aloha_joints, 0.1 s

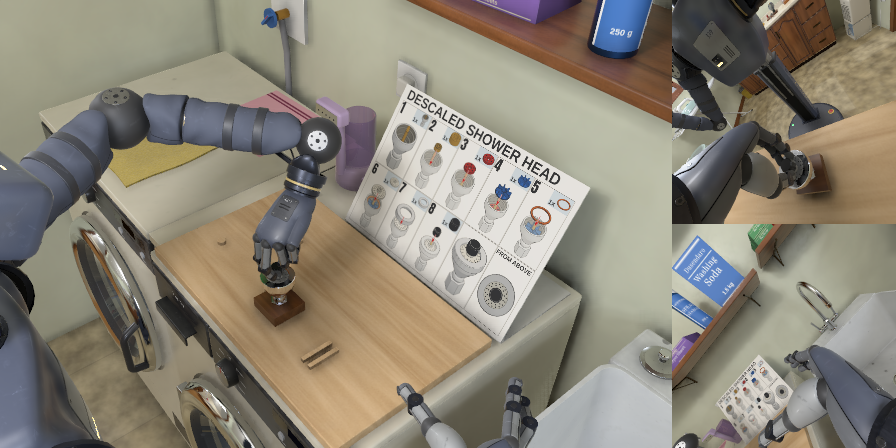R joints 15 23 34 140 63 -82 82, 458 -273 316, 50 86 -10, 86 -51 -7, 96, tips 15 -12 123, 21 106 124, 4 106 125, -13 107 122, -28 104 102. L joints 97 34 -102 76 131 -101 -118, 496 183 123, 0 -2 -100, 94 35 -1, 12, tips 15 -33 124, 24 -60 126, 6 -60 125, -11 -43 56, -22 -42 51. Torso joints 668. Camera 88 -569 930, 44 63 -64, 82 -57 0
[1.698, 0.600, -1.787, 1.328, 2.287, -1.761, -2.057, 0.12, 0.015, -0.033, 0.124, 0.024, -0.060, 0.126, 0.006, -0.060, 0.125, -0.011, -0.043, 0.056, -0.022, -0.042, 0.051, 0.270, 0.402, 0.599, 2.446, 1.104, -1.435, 1.425, 1.00, 0.015, -0.012, 0.123, 0.021, 0.106, 0.124, 0.004, 0.106, 0.125, -0.013, 0.107, 0.122, -0.028, 0.104, 0.102, 0.668]

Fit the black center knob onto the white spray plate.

[1.744, 0.487, -1.864, 1.312, 2.191, -1.900, -2.415, 0.00, 0.016, -0.051, 0.118, 0.022, -0.048, 0.122, 0.005, -0.052, 0.121, -0.011, -0.043, 0.056, -0.021, -0.041, 0.051, 0.272, 0.403, 0.600, 2.444, 1.106, -1.435, 1.425, 1.00, 0.015, -0.012, 0.123, 0.021, 0.106, 0.124, 0.004, 0.106, 0.125, -0.013, 0.107, 0.122, -0.028, 0.104, 0.102, 0.668]
